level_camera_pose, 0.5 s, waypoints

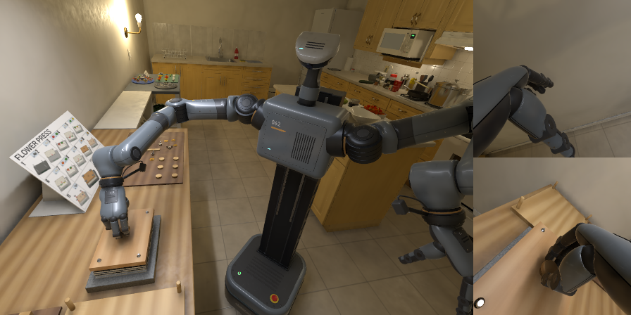R -305 574 467, 1 100 -2, 30 -2 -95, 20, tips 17 28 123, 25 65 125, 6 63 125, -14 43 56. L 443 432 250, 0 100 1, -42 -1 91, 96, tips 17 13 122, 29 -106 123, 6 -107 125, -18 -107 121. Camera 1548, 4 53 85, 100 -8 0
R424644367501600498530498405020t500500500i500500500m500500500r500500500 L611608313500600501458499591096t500500500i500500500m500500500r500500500

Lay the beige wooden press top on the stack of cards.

R424646367501600498530498405005t505530488i498481493m500485494
